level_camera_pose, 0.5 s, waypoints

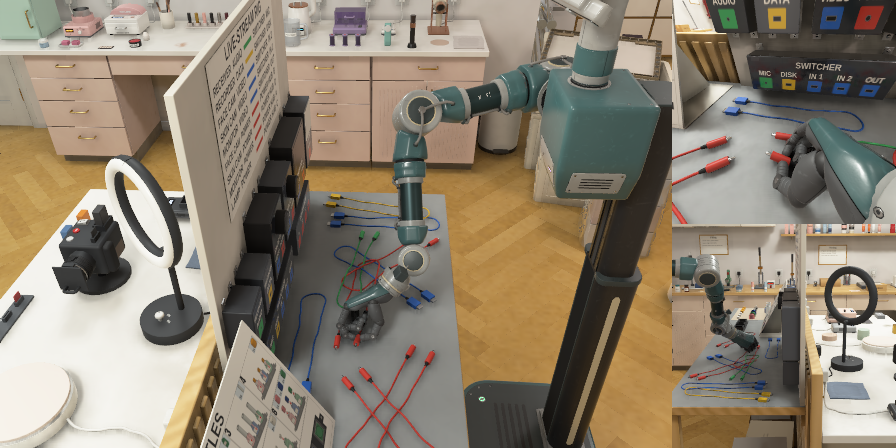R 16 971 906, -13 81 -58, -98 -1 22, 0, tips 18 35 106, 19 57 108, 6 43 71, -10 40 63, -21 39 57. Base. Camera 972, -2 58 81, 100 3 0
R504743477487581442402499522000t500500500i500500500m500500500r500500500l500500500 B500500500

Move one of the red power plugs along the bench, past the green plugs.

R505732478484581443404500526000t501512493i503487492m500500495r500501495l500501496
